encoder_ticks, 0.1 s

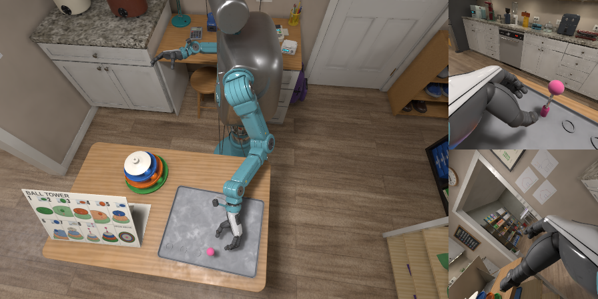R joints -12 27 -2 127 71 -22 46, 428 -157 236, 34 94 0, 94 -34 3, 96, tips 15 -12 123, 21 106 124, 4 106 125. L joints -20 8 64 109 -4 -54 98, 139 722 77, 58 47 -67, 63 -78 0, 44, tips 16 -17 124, 21 -76 125, 4 -76 126. Torso joints 389. Base. Camera 100 835 1075, 1 -48 -88, -100 4 -4
1914,2354,2030,3495,2858,1799,2574,96,15,-12,123,21,106,124,4,106,125,1817,2144,2780,3290,1998,1432,3159,44,16,-17,124,21,-76,125,4,-76,126,389,0,0,2048

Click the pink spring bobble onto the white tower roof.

1914,2354,2030,3495,2858,1800,2574,96,15,-12,123,21,106,124,4,106,125,1826,2146,2777,3278,1986,1437,3162,44,16,-17,124,21,-76,125,4,-76,126,389,0,0,2048
